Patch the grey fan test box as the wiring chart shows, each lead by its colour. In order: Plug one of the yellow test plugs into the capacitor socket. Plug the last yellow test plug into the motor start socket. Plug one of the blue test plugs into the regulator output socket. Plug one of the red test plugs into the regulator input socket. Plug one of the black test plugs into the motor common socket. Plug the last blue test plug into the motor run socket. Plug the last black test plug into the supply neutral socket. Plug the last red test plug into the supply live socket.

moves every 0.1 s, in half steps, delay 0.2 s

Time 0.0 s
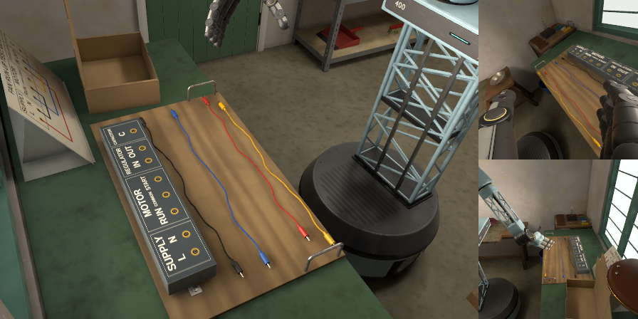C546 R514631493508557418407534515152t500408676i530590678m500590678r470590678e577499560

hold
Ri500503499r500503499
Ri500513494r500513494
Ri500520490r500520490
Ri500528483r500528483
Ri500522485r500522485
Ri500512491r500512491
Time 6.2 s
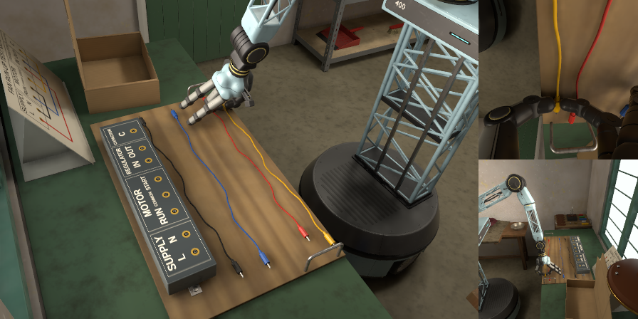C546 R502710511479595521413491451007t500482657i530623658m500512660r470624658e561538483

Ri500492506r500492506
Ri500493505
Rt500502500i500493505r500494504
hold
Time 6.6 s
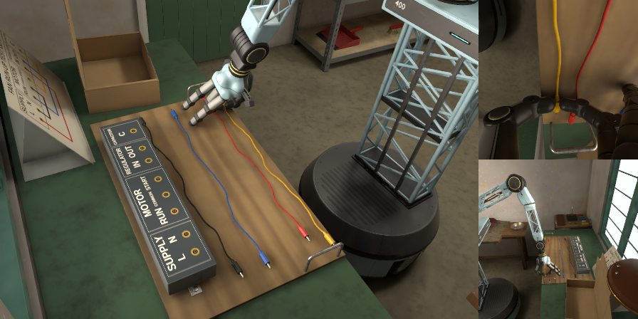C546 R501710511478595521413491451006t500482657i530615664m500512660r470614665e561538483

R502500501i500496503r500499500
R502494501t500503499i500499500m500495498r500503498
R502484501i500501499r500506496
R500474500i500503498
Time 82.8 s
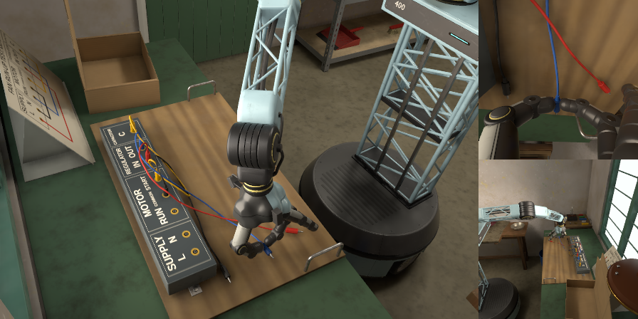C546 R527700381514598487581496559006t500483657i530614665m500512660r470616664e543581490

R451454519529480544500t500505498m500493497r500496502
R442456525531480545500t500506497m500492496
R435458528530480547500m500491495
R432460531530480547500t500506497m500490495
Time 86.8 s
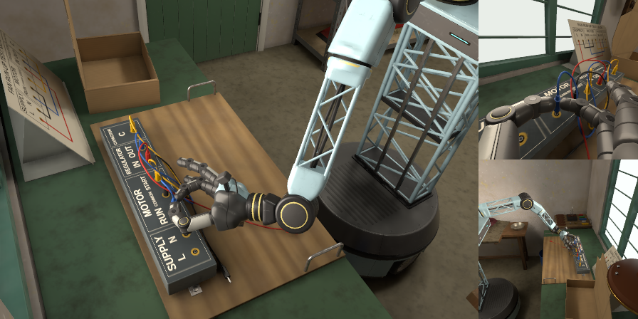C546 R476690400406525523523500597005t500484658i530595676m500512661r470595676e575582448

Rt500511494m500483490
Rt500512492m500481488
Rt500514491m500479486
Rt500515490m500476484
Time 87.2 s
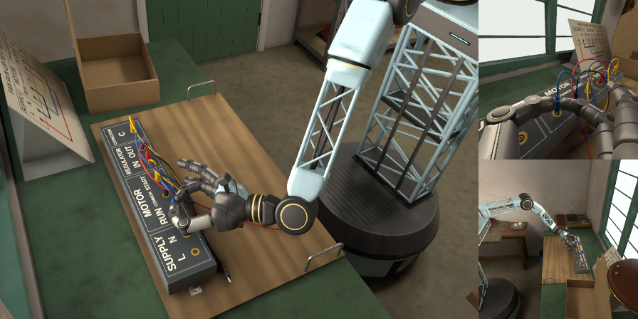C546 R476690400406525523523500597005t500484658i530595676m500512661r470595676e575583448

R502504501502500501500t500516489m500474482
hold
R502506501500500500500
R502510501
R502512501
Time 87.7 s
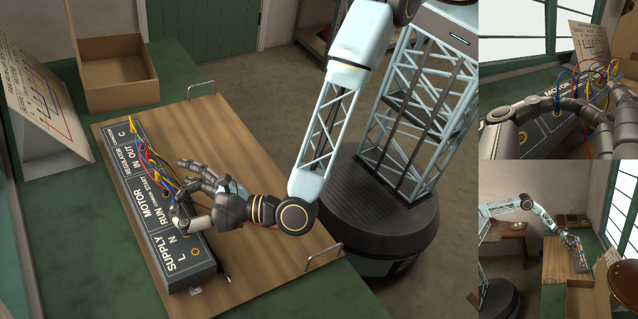C546 R476690400406524523523500597005t500484658i530595676m500512661r470595676e575583448

R502514501
R502514501
R502516501
R502518501
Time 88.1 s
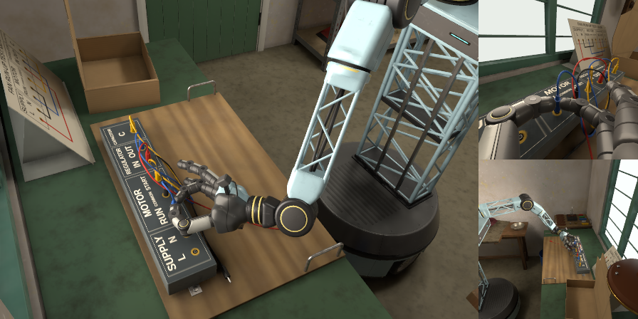C546 R476691400406524523523500597005t500484658i530595676m500512661r470595676e575584447

R502520501
hold
hold
R502506501
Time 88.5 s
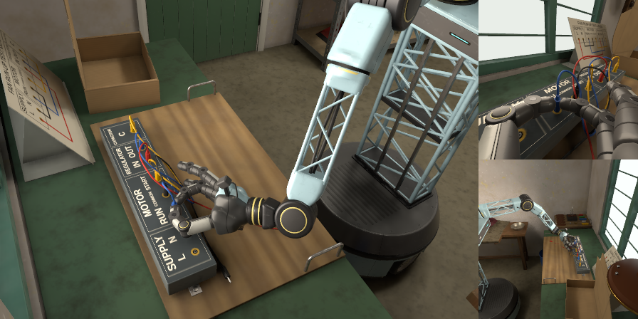C546 R476693400406524523524500597005t500484658i530595676m500512661r470595676e575586447

R502500501
hold
hold
Rt500509495m500486492
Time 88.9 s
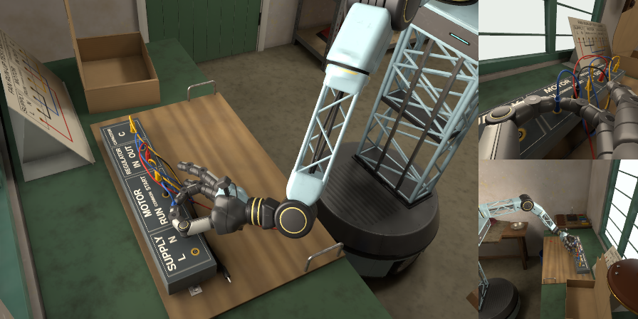C546 R476693400406524523523500597005t500484658i530595676m500512661r470595676e575585447

Rt500500499m500499500
Rt500499500m500501500
Rt500499500
Rt500499500m500502500
R500498500t500498500
Rt500494500i500502499m500505500r500502499
Rt500492500i500514492m500508499r500515492
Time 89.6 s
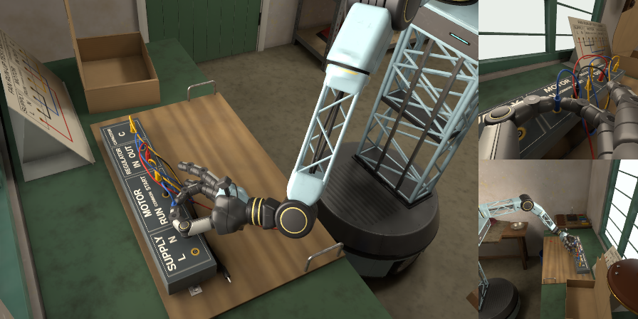C546 R476693400406524523523500597008t500482658i530595676m500513661r470595676e575585447

Rt500494500i500520489m500508499r500517491
Rt500498500i500518490r500516490
Ri500513491m500502500r500514490
Ri500511491r500512490
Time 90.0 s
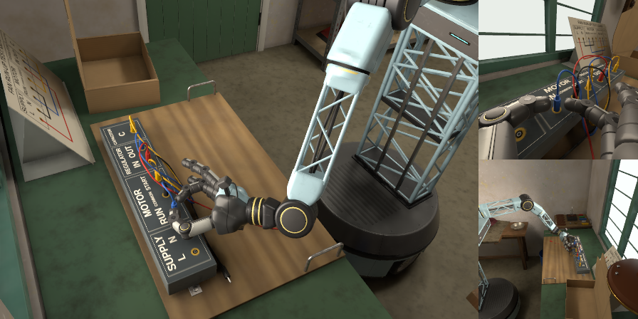C546 R476693400406524523523500597022t500476658i530610668m500521660r470609669e575585447

R503496499r500510492
R506488499i500506495
R510478499
R518468502499498497500e511454497
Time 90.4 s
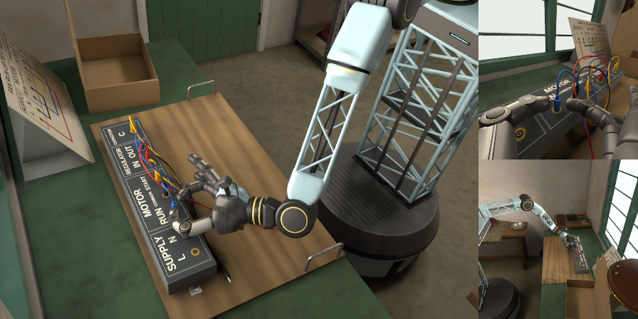C546 R477692400406524523523500597023t500476658i530622658m500522660r470623658e575585447

R517464511495494490500e499426513
R510464525489488479500e480398540
R500474538484480469500
R497482543479476461500
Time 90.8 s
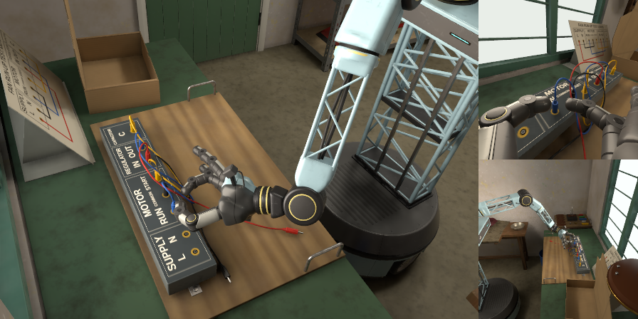C546 R480685402407532517518502598023t500476658i530624657m500522660r470625657e575569451

R499486539478474456500
R498490534476474455500
R499492528475474454500
R502494523473474453500
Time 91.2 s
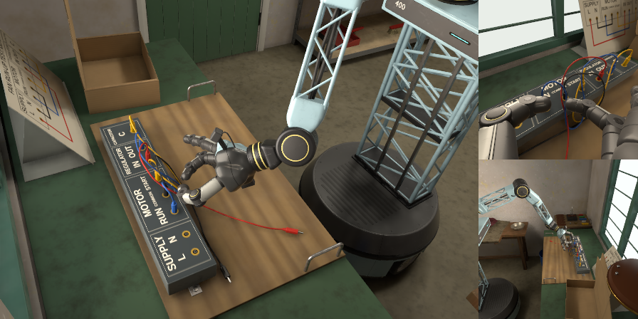C546 R480682409418557493503515599022t500476658i530624657m500522660r470625657e566546470

R505494519470476453500
R508496514470478453500
R513498506471482452500
R519500493471488452500
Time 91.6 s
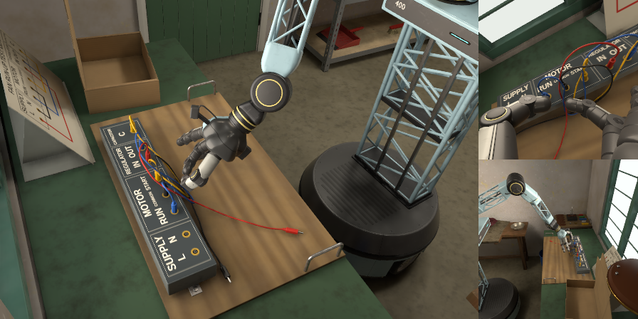C546 R482682412443576468495535593022t500476658i530624657m500522660r470625657e556537494

R525504475474496455500
R529508461482504461500
R531510453488508467500e538500420
R532508449495510474500e544502414
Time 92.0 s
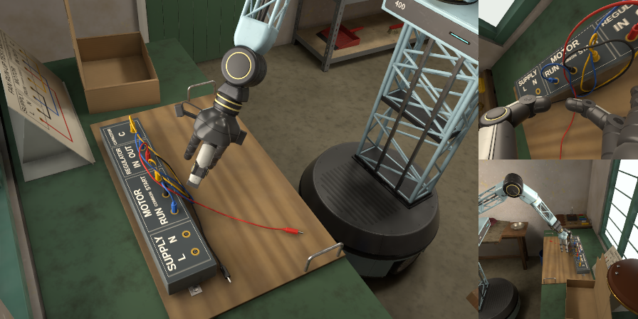C546 R487682409466582454504550586022t500476658i530624657m500522660r470625657e553536501

R525512459504512482500e551506407
R521508459508512486500e557508404
R523508455510512487500e558512411
R521510459509512489500
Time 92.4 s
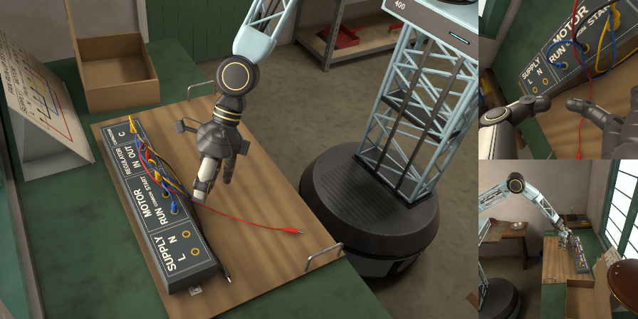C546 R494685398478587455521549585022t500476658i530624657m500522660r470624657e565537479

R521512459512514489500e557524415
R523514455516514489500
R523514451518512490500
R523514451518512490500
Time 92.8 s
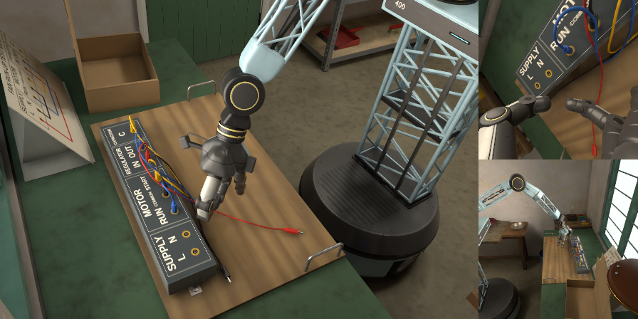C546 R498687391483591463533540585022t500476658i530624657m500522660r470624657e573540466

R520516449521514489500
R520520444526514488500
R523524439527514486500
R521524447525510487500
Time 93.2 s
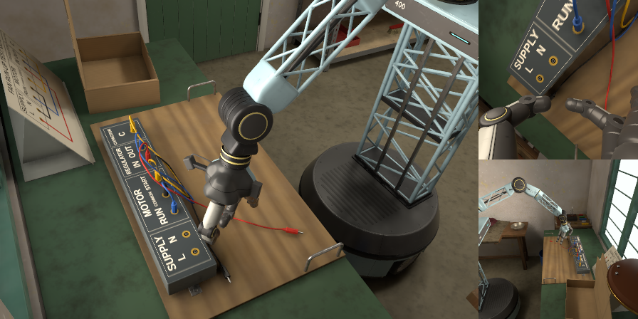C546 R503691381488597479544524587022t500476658i530624657m500522660r470624657e587551448

R516522458522508488500
R510520464519506488500
R509520466514504490500
R507520474510504492500
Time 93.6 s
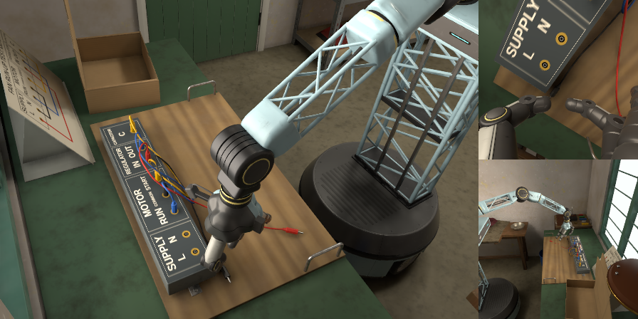C546 R507696370498600499552501585022t500476658i530624657m500522660r470624657e590579438

R505514484506502494500
hold
hold
R499498502498500499500
